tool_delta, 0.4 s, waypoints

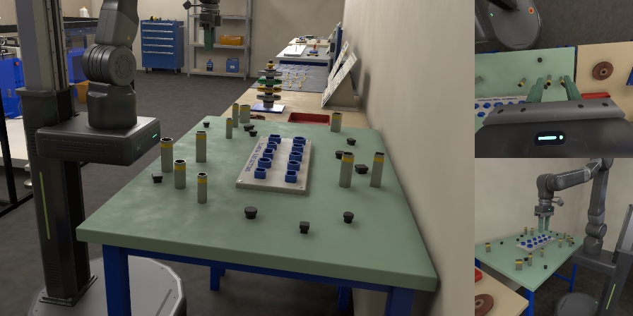R -101 144 1634, -1 100 0, 18 0 98, 41. Base. Camera 431, 1 33 94, 100 -3 0

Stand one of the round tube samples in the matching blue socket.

R395468616500499500500 B500500500
